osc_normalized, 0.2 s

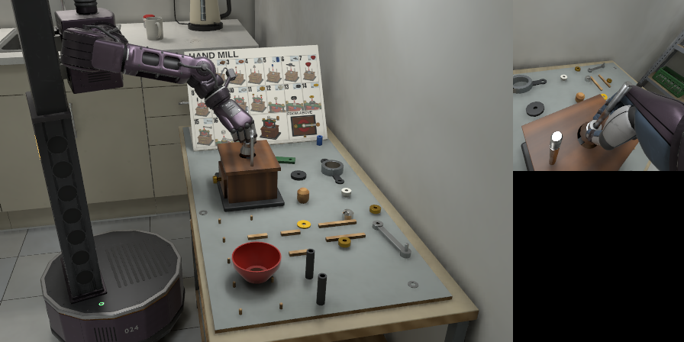R 301 -593 150, 30 10 -95, 26 -96 -2, 7, tips 12 25 104, 13 52 105, 6 38 53, -8 36 47, -18 35 43. Base. Camera -170 -1617 656, 39 80 -46, 90 -44 0

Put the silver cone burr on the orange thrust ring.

[0.000, -0.001, -0.013, 0.000, 0.000, 0.000, 1.00, 0.000, 0.000, 0.000, 0.000, 0.000, 0.000, 0.000, 0.000, 0.000, 0.000, 0.000, 0.000, 0.000, 0.000, 0.000, 0.000, 0.000, 0.000]
